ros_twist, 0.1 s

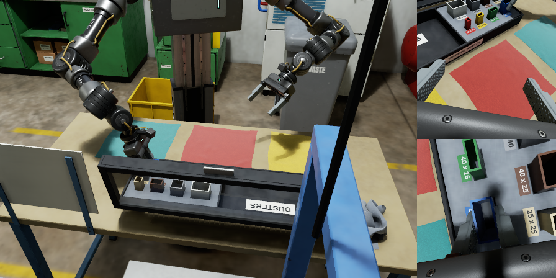R 547 -250 79, 14 40 -91, 94 -35 -1, 24. L 457 167 219, 28 -77 -57, -94 -34 0, 110. Base. Camera 1502 -243 884, -79 16 -60, 20 98 0

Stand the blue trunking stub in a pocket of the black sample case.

right_twist: {linear: {x: -0.004, y: 0.001, z: -0.020}, angular: {x: 0.00, y: 0.00, z: 0.00}}
right_gripper: {position: 0.021}
left_twist: {linear: {x: 0.000, y: 0.000, z: 0.000}, angular: {x: 0.00, y: 0.00, z: 0.00}}
left_gripper: {position: 0.110}
cmd_vel: {linear: {x: 0.000, y: 0.000}, angular: {z: 0.00}}
